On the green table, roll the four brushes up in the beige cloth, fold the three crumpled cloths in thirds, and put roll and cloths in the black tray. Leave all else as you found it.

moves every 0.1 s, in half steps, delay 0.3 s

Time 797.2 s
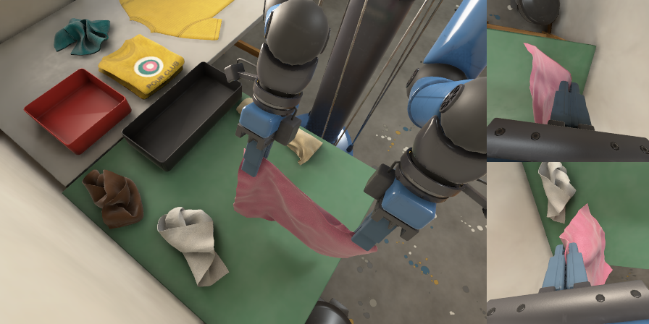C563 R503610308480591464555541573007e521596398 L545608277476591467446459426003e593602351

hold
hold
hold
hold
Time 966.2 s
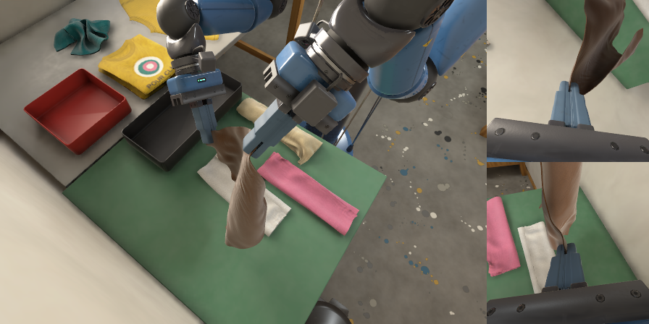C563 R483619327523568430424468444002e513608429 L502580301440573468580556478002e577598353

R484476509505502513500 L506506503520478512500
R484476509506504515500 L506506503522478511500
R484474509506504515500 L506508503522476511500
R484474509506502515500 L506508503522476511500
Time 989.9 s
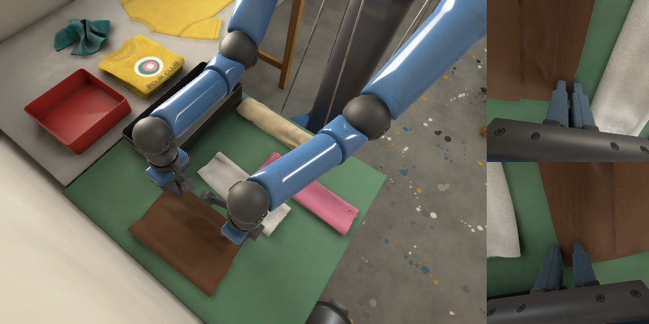C563 R457675325504600494441498419016e496623396 L498675296494600502559502581005e564620344

R496508497502500499497
R499510498
R500510500501500497497 L499506498
L499506498500500500506
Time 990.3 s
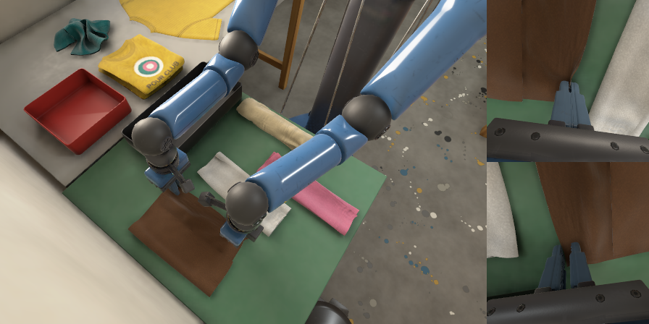C563 R456675324503600494441497419011e495622396 L498675295494600502559502581002e564619343

R500510500500500500497
hold
hold
R499510503
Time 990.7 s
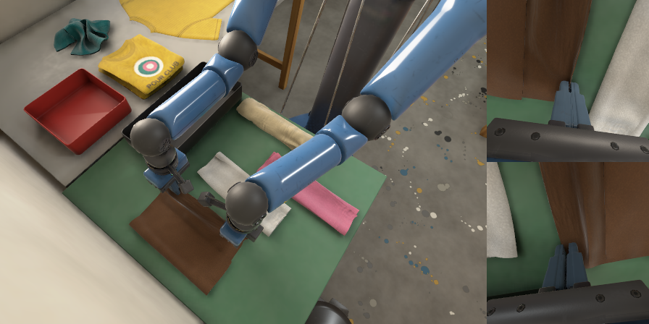C563 R456675324504600494441497419002e495622395 L498675295494600502559502581002e564619344

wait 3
R499504503 L501500497
R498496501 L500492496500500500500
R497486499 L499484494498500501500
R497478499500502500500 L500478496
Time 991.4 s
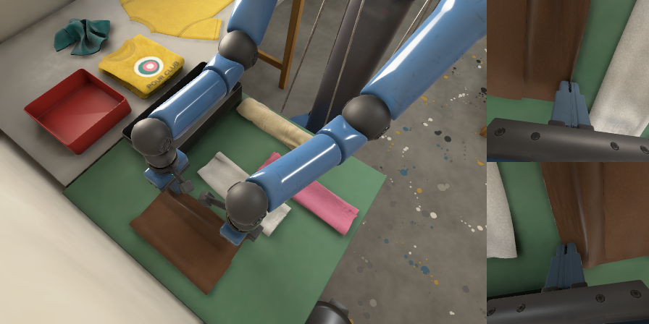C563 R456675324503600494441497419002e495622396 L498675295494600502559502581002e564619344

R498480501498502501500 L501478497498498501500
R500484500 L501482497
hold
hold
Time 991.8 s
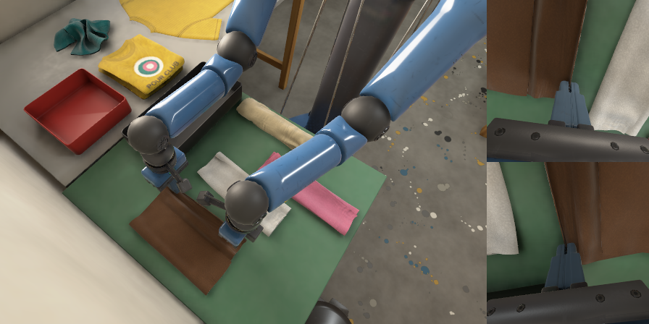C563 R456672324504600494441497420002e495622395 L497672294493600501559503581002e564619343

L500500500
hold
R498498501 L500496500
R497488499499500503500 L499490498498500501500
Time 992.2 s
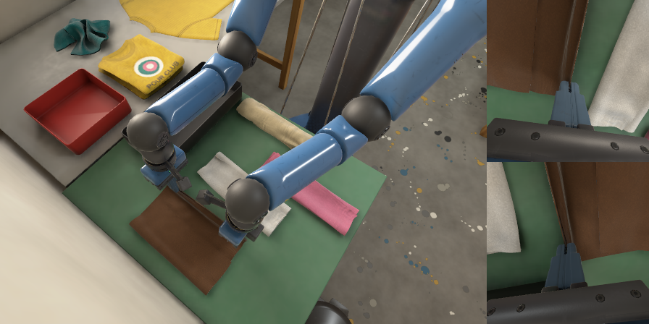C563 R456670324504600493440497420002e495622395 L497670294493600501559504581002e564619343

R496480497 L498482496496502502500
R495474496497500504500 L496476493496502502500
R493472492496500505500 L493474490495500503500
R491474487496500505500 L491474487495498503500
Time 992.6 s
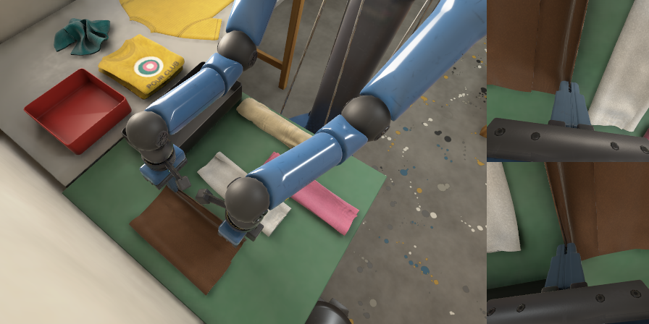C563 R455669323503600493441496420002e495622395 L497668294492600500559505581002e564619343

R487474484496500505500 L490476485495500503500
R485478481496500505500 L487478480495500503500
R483482477494502506500 L483482477494500506500
R481486474492502507500 L481486474492500507500
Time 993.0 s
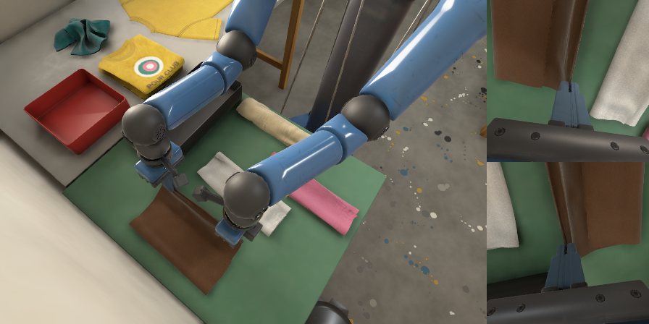C563 R454663321500599490441492420002e494621394 L495663291490599496559509581002e563618343

R478488473492500507500 L479488470491498505500
R478490473492500507500 L480490472491498505500
R483492477493500504500 L483492477494500506500
R491496487496500502500 L493498488
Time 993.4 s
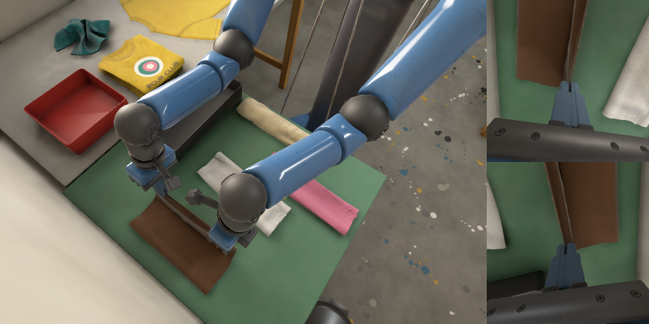C563 R450660316496599485441486421002e493618392 L491659286486599492558515580002e561615341

L498498496498500501500
hold
hold
hold
